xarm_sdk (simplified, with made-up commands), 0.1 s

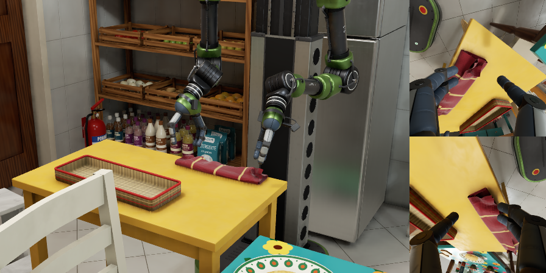R 431 -82 76, 32 13 -94, -88 41 -24, 70, tips 0 -44 146, 12 43 147, -12 43 147. L 423 185 76, 33 -11 -94, 85 47 24, 70, tips 0 44 145, 12 -43 147, -12 -43 147. Base. Camera 1774 865 666, -79 -52 -33, -55 84 0
right.set_servo_cartesian([431.0, -82.3, 76.2, -165.6, 14.4, -111.3])
right.set_gripper_position(470)
right.move_thumb(0.0, -43.8, 145.9)
right.move_index(11.5, 43.1, 146.8)
right.move_middle(-11.5, 42.9, 146.7)
left.set_servo_cartesian([422.5, 184.9, 76.2, 165.5, 14.5, 115.5])
left.set_gripper_position(471)
left.move_thumb(0.0, 44.1, 145.5)
left.move_index(11.5, -42.9, 146.6)
left.move_middle(-11.5, -42.7, 146.9)
base.move(0.0, 0.0, 0.0)

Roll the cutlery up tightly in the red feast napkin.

right.set_servo_cartesian([442.8, -79.8, 80.3, -169.1, 5.5, -103.4])
right.set_gripper_position(472)
right.move_thumb(0.0, -43.8, 146.0)
right.move_index(11.5, 43.5, 146.3)
right.move_middle(-11.5, 43.2, 146.8)
left.set_servo_cartesian([433.9, 184.1, 80.3, 169.0, 5.6, 107.1])
left.set_gripper_position(473)
left.move_thumb(0.0, 44.4, 145.5)
left.move_index(11.5, -43.2, 146.6)
left.move_middle(-11.5, -42.8, 146.8)
